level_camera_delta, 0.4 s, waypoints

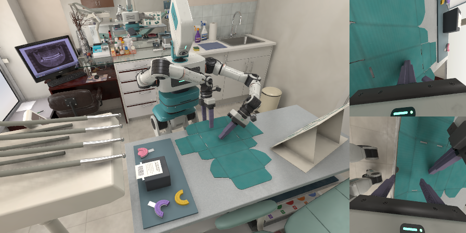R 173 694 903, 7 97 -24, 28 -25 -93, 87. L 239 725 808, -65 73 -22, -70 -68 -20, 0. Base. Camera 742, -3 58 82, 100 4 0

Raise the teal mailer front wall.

R512473460502500500499 L499510502503501499501 B500500500
